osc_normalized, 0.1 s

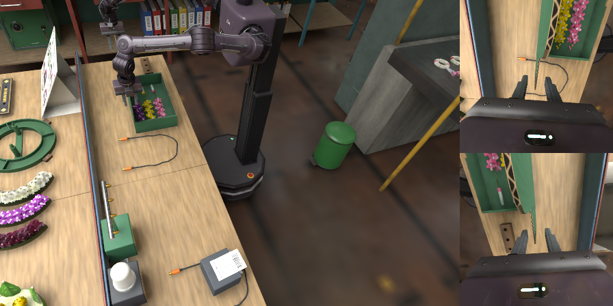R 641 -275 245, 0 10 -99, 100 0 0, 35. L 639 182 247, 0 -10 -99, -100 -1 0, 35. Base. Camera 680 1289 1187, -29 -57 -76, -93 35 9

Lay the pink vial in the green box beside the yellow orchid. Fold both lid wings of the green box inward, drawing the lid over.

[-0.001, 0.005, -0.012, 0.000, 0.000, 0.000, 0.36, 0.001, -0.005, -0.007, 0.000, 0.000, 0.000, 0.36, 0.000, 0.000, 0.000]
